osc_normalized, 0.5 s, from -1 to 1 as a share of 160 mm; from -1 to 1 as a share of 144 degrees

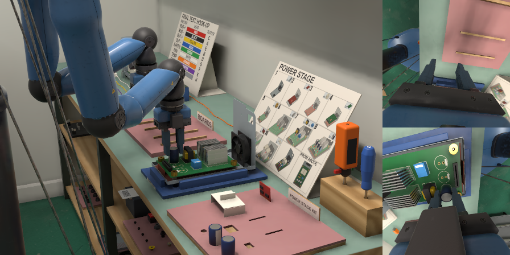R 374 47 83, 0 0 -100, -100 0 0, 28. L 368 252 137, 0 0 -100, 100 0 0, 50. Base. Camera -138 -1462 704, 33 88 -33, 93 -36 -3

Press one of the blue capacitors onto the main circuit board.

[-0.001, -0.004, -0.057, 0.000, 0.000, 0.000, 0.67, 0.000, 0.000, 0.000, 0.000, 0.000, 0.000, -0.07, 0.000, 0.000, 0.000]
